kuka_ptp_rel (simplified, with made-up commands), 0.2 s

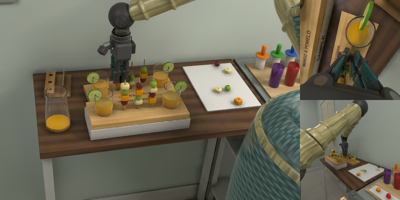R joints 126 14 48 91 -51 -63 -19, 782 20 80, 1 0 -100, 96 -29 0, 15. Torso joints 539. Base. Camera -300 770 955, 62 -51 -59, -60 -80 7

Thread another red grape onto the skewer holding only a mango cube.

PTP_REL {A1 -0.04, A2 -0.06, A3 0.00, A4 -0.04, A5 0.00, A6 0.02, A7 0.02}
GRIP(8.6)
